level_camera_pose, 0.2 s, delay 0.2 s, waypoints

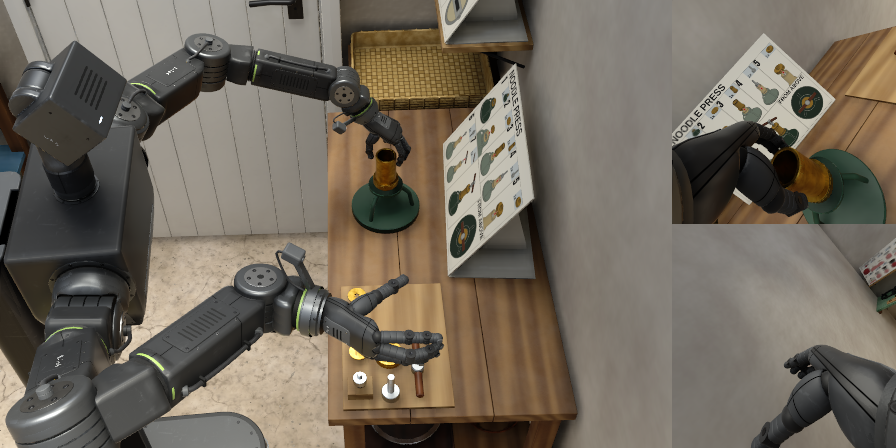R 68 846 579, 94 4 35, 35 -2 -94, 81, tips 13 -10 103, 18 89 104, 3 90 105, -11 90 102, -24 88 86. L 61 1303 1306, -2 100 1, -97 -2 25, 52, tips 12 -6 104, 20 -71 105, 5 -71 105, -8 -35 50, -18 -34 45. Base. Camera 1473, -3 76 65, 100 4 0
R517712395594504535535498406081t500500500i500500500m500500500r500500500l500500500 L515826576498600501403498525052t500500500i500500500m500500500r500500500l500500500 B500500500

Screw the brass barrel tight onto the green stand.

L515825576500600500417500444052i500501500m500501500r500501506l501501504
